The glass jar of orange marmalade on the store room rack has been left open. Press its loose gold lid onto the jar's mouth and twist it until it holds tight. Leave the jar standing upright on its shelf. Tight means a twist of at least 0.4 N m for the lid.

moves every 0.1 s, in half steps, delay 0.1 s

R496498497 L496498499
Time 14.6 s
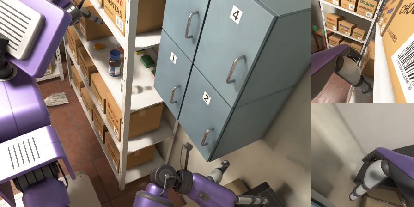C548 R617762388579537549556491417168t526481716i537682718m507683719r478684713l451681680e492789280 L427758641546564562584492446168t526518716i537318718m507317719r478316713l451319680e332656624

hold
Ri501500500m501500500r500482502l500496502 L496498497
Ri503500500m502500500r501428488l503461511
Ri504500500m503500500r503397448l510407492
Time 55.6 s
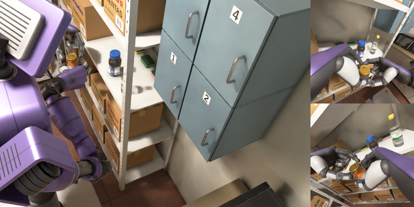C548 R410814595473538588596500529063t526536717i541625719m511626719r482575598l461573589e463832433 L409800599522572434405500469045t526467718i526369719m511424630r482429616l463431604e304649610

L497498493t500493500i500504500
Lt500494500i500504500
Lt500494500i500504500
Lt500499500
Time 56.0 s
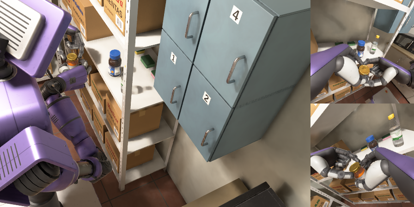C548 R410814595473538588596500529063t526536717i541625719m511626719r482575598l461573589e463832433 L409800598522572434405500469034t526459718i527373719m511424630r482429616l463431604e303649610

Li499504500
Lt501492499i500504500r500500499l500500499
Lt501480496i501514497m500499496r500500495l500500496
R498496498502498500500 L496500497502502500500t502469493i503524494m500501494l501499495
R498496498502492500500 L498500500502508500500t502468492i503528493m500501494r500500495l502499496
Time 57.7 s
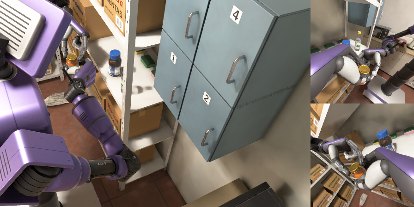C548 R411815596438538569575500566063t528535718i541625719m510626719r482575598l461573589e500813428 L410800599483572433403500524030t530456718i525377719m511422610r482426598l461427589e332653621

R498496498500488500500 L499498496500512498500t496469491r500499499
R500496498500490500500 L498498498500512500500
R500496500500490500500 L498498498500512500500
Rt501532493i499487498m500489497 Lt494469491
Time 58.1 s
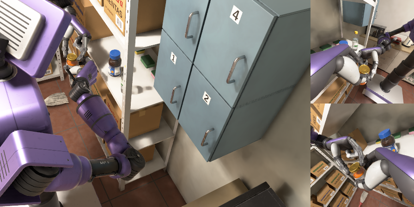C548 R411814596434537565571500571063t528535718i541624719m510625718r482575598l461573589e503810428 L410800599478572434405500531030t531456718i525376719m511421610r482425598l461426589e336654622

hold
hold
R494498497500492500500 L497500495500506498500t493469491i506528493
R498498500500490500500 L498500498500510500500
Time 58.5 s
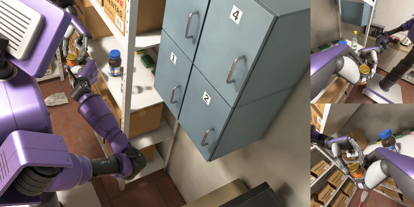C548 R411814596434537565570500572063t528535718i541624719m510625718r482575598l461573589e504809428 L410800599478572434405500532030t530456718i525376719m511421610r482425598l461426589e336654622

R498498500500488500500 L500500498500512500500
R498498500500488500500t500532493m501489498 Lt492469491
L497498495500508498500
R494496497 L496496497
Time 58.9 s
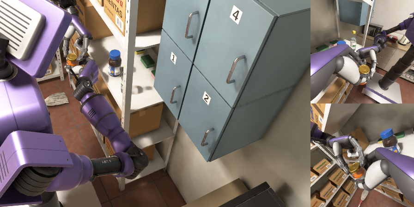C548 R412814596431537562566500575063t527535718i541624719m511625718r482575598l461573589e506807428 L410800599475572435406500535031t530456718i526376719m511421610r482425598l461426589e338655622

hold
hold
R494498497500500500500t501524495i500490498m500491498
R492498497500502500500t500508499i500497500m500497500
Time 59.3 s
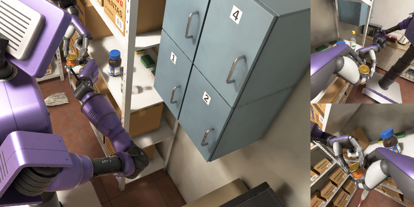C548 R412814596431538562567500575063t526536718i541624719m511625719r482575598l461573589e506807428 L410800599475572435407500536030t528455718i527376719m511421610r482425598l461426589e338655623

Rt500499500i500501500m500501500l500500501
Rt500498500i500502500m500502500l500500501
Rt501497500i500502500m500503500l501500500
R501502496t501496500i500503500m500504500l501500500e517484497 Lt505471493
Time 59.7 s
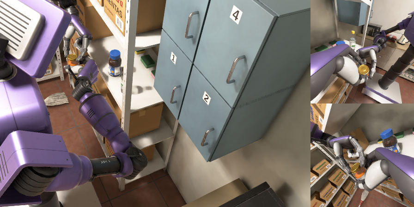C548 R411814596432537563568500574067t526534718i541627719m511628719r482575598l461573589e505808428 L410801598474572436407500537029t518454717i528376719m511421610r482425598l461426589e338655623

R511494482500502500500t500489500i500513500m500512500r500496505l501497506e525486486
R524484467t500486500i500521500m500520500r501494507l501498505 Lt508471493i502528493
R536474451500506498500i500520499m500515500r500499509l502497510 L498496498500500500500
R543470438500508498500i501507500m500506500r500499506l501499506e542490444 L502494500
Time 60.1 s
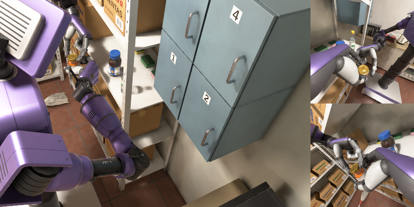C548 R415812592433537564569500572097t526522718i541644720m511644719r483570604l461571594e509807423 L410801599474572436407500538030t519455717i528376719m511421610r482425598l461426589e339655623

R537470425500508500500i501498500m500499500l500500505e543492436 L514496512500490500500
R533470420500508500500m500498500r500500504l500500503e537498433 L530496525500480500500t507470492
R528482426500504500500i500497500r500501505l501500503e535498433 L543496535500472500500
R526490437500500500500r500500504e535492435 L552494543500468498500
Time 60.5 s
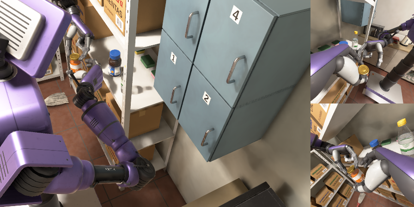C548 R424805576439538569575500566102t526518718i542646719m511646719r483571610l462570601e515809410 L415801602480572433404500529030t520455717i527376719m511421610r482425598l461426589e338657624

R523498449r500500504l501499502e534488441 L557494546500464498500t507470492
R519500459500498502500r500499503e530484450 L560494544502464498500
R510502477l501499502e522486467 L558496544502464498500
R501502492500498500500 L558494544503462496500
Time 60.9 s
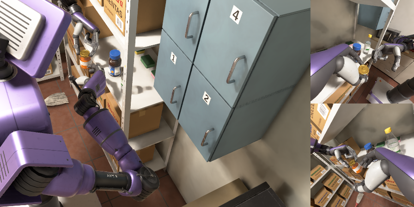C548 R429804566439537570575500566101t526518718i542645719m511646719r483571615l463569603e519808401 L430800612496571430400499505030t522455717i527376719m511421610r482425598l461426589e335658625

L558496544503462496500t507470492e500516512
L558496544505462497500
L560494542504462499500
R499498496 L558492542502462498500
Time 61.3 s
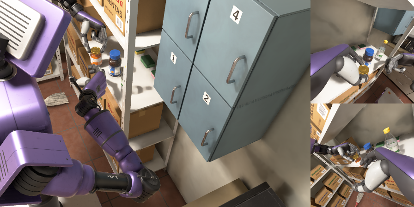C548 R430804566439537569575500566101t526518718i542645719m511646719r483570616l463568604e519808400 L444801622515571431402499478030t523455718i527376719m511421610r482425598l461426589e332660626

L556494542502462498500
L558496542505460497500
L560496540505460497500
L559494538505462497500
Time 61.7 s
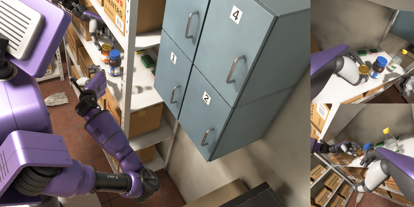C548 R430804565439538569575500566101t526518718i542645719m511646719r483570616l463568604e519808400 L459801631532571437412499453030t524455718i527376719m511421610r482425598l461426589e327664628

L555496537505464497500t506469492
L549498534505466497500
L540502529503470496500
L529504521503476496500
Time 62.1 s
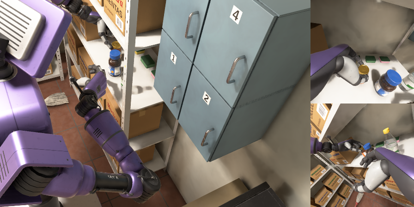C548 R430804565439538569575500566101t526518718i542645719m511646719r483570616l463568604e519808400 L473802640545572447425499434030t524455718i527376719m511421610r482425598l461426589e318677634

L516510513503484496500
L505512507503490496500
L498508502
L494504499
